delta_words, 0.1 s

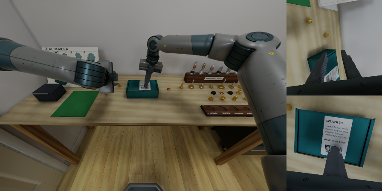R 18 363 533, -17 98 6, 98 17 2, 0. L -155 277 469, -1 55 84, -1 -84 55, 39. Base. Head 0 40. Camera 452, 0 65 76, 100 0 0

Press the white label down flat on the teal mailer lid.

R down 12 near 6 tipaway 0 L right 1 away 1 tipaway 0 B500500500 E500500
